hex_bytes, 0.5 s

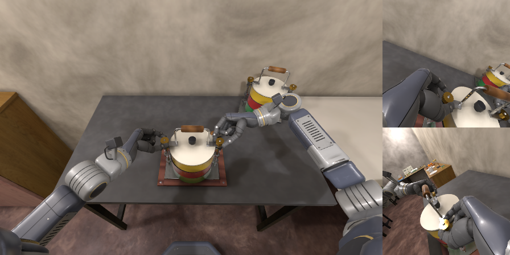R 95 459 328, -57 47 -67, -76 1 65, 9, tips 16 30 124, 15 64 125, 7 44 68, -10 40 61, -21 40 55. L -89 459 328, 84 47 28, 32 0 -95, 9, tips 15 -30 124, 16 -64 125, 6 -44 67, -9 -40 60, -21 -39 54. Base. Head 0 50. Camera 1415, 0 77 64, 100 0 0

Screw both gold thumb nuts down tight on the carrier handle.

7FD7FB80062E8048EAFFF8008008008008008008018017D98018077F07F98067D67EA80D80D6198028E9FFF80080080080380D7F88017FF7E27F87F27E17F97ED7E8800800800800800
